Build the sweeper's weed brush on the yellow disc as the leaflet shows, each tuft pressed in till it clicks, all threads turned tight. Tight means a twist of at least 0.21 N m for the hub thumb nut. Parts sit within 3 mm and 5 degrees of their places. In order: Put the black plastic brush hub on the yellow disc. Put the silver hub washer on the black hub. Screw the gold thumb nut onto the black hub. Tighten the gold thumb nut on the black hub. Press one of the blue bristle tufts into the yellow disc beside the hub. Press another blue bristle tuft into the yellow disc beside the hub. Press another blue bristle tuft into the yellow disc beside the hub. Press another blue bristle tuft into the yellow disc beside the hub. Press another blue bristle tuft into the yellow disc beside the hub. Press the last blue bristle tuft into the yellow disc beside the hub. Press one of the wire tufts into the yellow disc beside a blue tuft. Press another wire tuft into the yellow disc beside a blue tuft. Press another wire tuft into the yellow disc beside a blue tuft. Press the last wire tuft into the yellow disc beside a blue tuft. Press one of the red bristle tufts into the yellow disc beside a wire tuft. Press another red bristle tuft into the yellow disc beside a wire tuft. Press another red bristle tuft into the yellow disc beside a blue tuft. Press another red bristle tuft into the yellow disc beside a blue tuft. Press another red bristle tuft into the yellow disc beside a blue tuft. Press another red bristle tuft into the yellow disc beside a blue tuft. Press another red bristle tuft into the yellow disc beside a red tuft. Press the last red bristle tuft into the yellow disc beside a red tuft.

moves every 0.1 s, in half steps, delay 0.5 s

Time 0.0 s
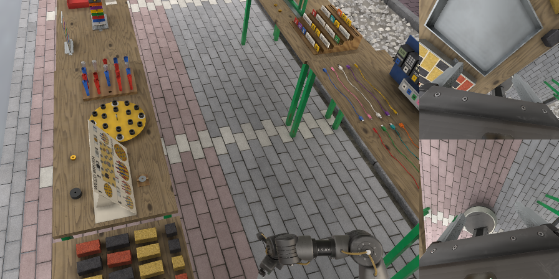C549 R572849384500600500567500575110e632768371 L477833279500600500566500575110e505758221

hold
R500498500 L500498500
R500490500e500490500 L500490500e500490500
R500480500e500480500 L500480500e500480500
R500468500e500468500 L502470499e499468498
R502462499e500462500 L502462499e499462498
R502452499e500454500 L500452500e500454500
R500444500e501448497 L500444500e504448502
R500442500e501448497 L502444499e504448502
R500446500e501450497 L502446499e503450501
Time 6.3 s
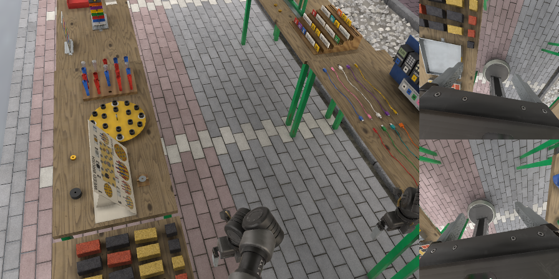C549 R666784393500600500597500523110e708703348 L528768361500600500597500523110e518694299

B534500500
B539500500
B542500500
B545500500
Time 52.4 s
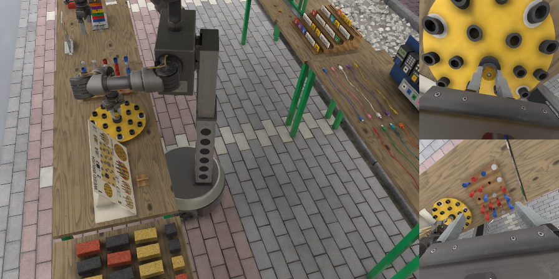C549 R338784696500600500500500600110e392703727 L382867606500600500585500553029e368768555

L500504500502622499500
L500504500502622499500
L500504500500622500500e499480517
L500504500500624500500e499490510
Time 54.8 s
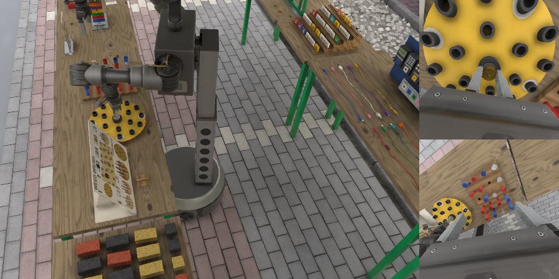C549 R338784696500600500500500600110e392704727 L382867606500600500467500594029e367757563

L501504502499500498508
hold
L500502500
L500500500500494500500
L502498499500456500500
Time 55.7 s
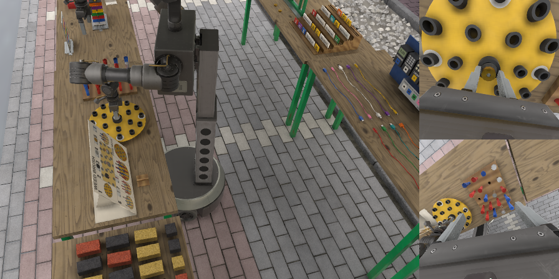C549 R338785696500600500500500600110e392704727 L382867607500600500482501598037e367757563

L500500500500386500500
L500500500498384501500
L500500500498384501500
L500500500500384500500e502512492
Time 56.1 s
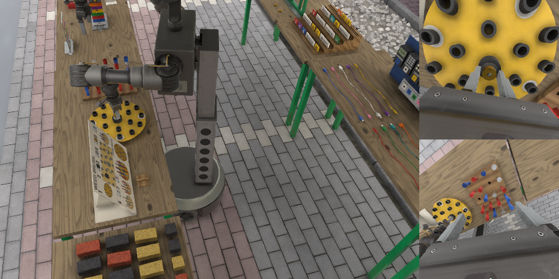C549 R338784696500600500500500600110e392704727 L382867607500600500432500573037e367761560

L500500500500384500500
L500498500500386500500
L500500500498384501500
L500500500498384501500
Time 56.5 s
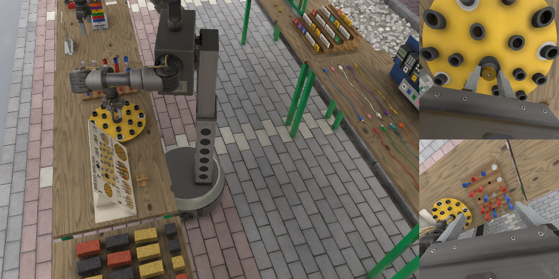C549 R338785696500600500500500600110e392704727 L382867606500600500400500504037e368765557

L502500499500384500500
L500498500500386500500
L500500500500386500500
L500500500498384501500e499500503
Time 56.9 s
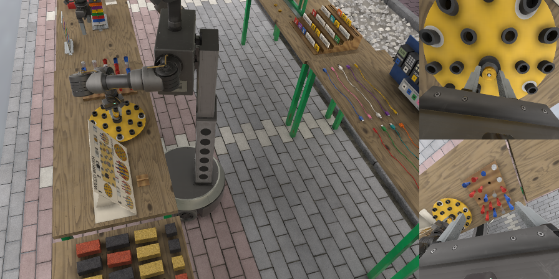C549 R338785696500600500500500600110e392704727 L382867606500600500426500432037e368768555

L500500500500384500500e497486507
L500498500500384500500
L500500500500384500500e501504497
L502500499500386500500e499496503
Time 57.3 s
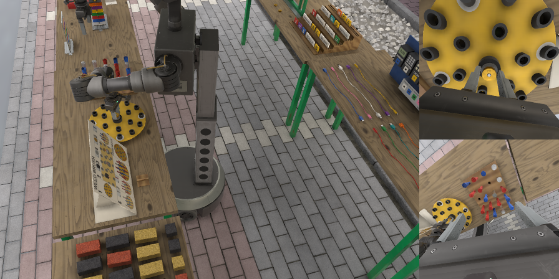C549 R338785696500600500500500600110e392704727 L382867606500600500496500400037e369773553

L500500500500384500500
L500498500499384498500
L500500500499384498500e500500500
L500500500500384500500e498488508
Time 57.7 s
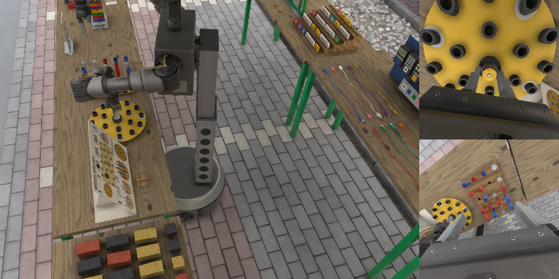C549 R338785696500600500500500600110e392704727 L382867606500600500568500426037e369772553

L500500500500392500500
L502498499500428500500
hold
L500500500
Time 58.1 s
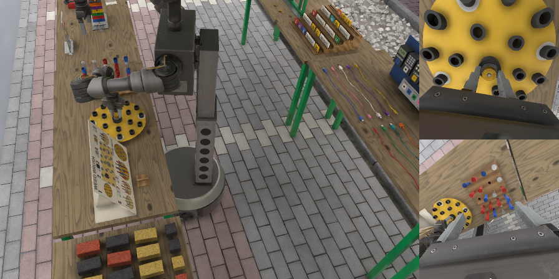C549 R338785696500600500500500600110e392704727 L382867606500600500600500496037e369772553

L501500502500500500476
L501500502
hold
hold
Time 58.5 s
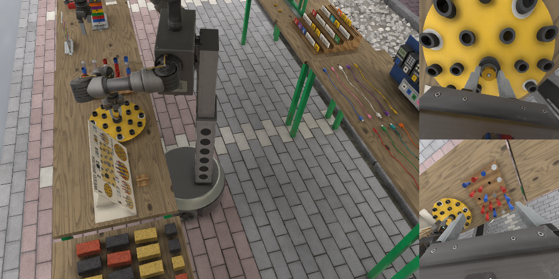C549 R338785696500600500500500600110e392704727 L382867606500600500584500554037e369772553

hold
hold
L500500500500508500500
L500500500500546500500
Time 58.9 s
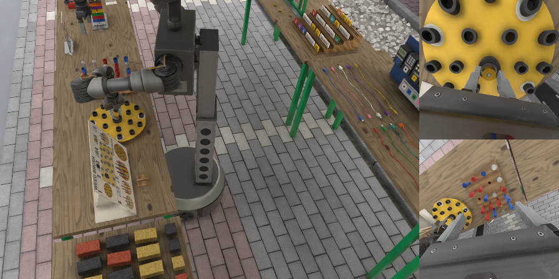C549 R338785696500600500500500600110e392704727 L382867606500600500584500555029e369772553

L500500500500586500500e496482509
L500500500500612500500
L500500500500618500500
L500500500500620500500
L500500500500620500500e497478514
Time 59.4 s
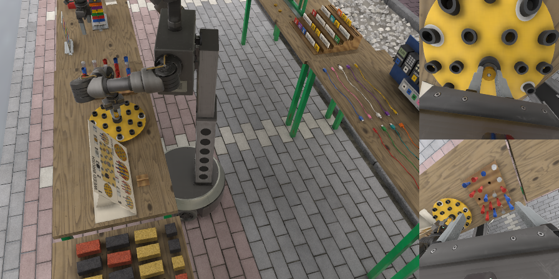C549 R338785696500600500500500600110e392704727 L382867606500600500586500551027e369772553

L500500500500620500500
L500500500500618500500
L500500500500618500500e496476509
L500500500500618500500
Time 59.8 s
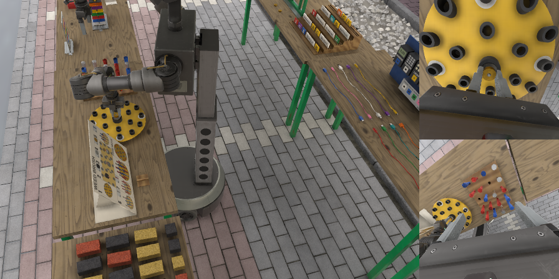C549 R338785696500600500500500600110e392704727 L382867606500600500598500480027e368768555

L498500501500618500500
L498500501502620499500
L498500501502620499500e498474513
L498500501500620500500
